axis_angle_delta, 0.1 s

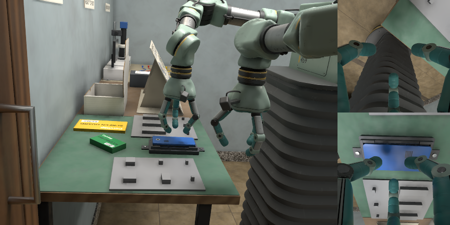R 487 13 934, 0 0 -100, 88 -48 0, 40, tips 0 -29 147, 24 14 146, -24 14 147. L 359 217 967, 0 0 -100, 94 -34 0, 60, tips 0 38 140, 33 -19 140, -33 -19 140. Base. Camera 599 846 1235, -10 -95 -29, -99 8 7

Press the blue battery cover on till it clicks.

right position: -2.8 -0.4 3.2; rotation: -0.02 0.02 1.00 3.3; gripper: 6.0; thumb: 0.0 -0.9 0.0; index: 0.9 0.5 0.0; middle: -0.9 0.5 0.0
left position: 0.0 0.0 0.0; gripper: 5.9; thumb: 0.0 -0.1 -0.1; index: 0.0 0.0 0.0; middle: 0.0 0.0 0.0
base: 0.0 0.0 0.0
